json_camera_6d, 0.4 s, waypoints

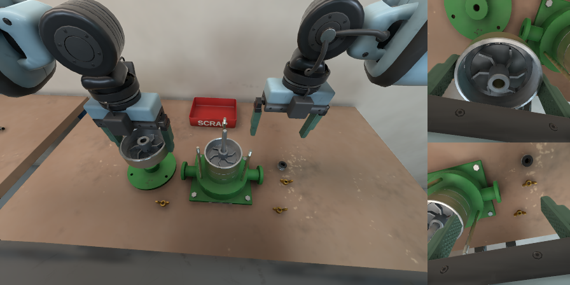R 156 -28 376, 0 64 77, 100 5 -4, 110. L -153 5 353, 0 64 77, 100 5 -4, 102. Base. Camera 482, 0 -64 -77
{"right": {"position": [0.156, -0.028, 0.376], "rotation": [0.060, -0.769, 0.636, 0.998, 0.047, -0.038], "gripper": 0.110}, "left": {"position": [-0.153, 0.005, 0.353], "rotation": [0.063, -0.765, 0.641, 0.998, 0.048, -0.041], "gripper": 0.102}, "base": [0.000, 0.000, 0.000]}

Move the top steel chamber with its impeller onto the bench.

{"right": {"position": [0.069, -0.052, 0.321], "rotation": [0.061, -0.770, 0.636, 0.998, 0.047, -0.038], "gripper": 0.110}, "left": {"position": [-0.254, 0.062, 0.400], "rotation": [0.063, -0.763, 0.643, 0.998, 0.049, -0.039], "gripper": 0.084}, "base": [0.000, 0.000, 0.000]}
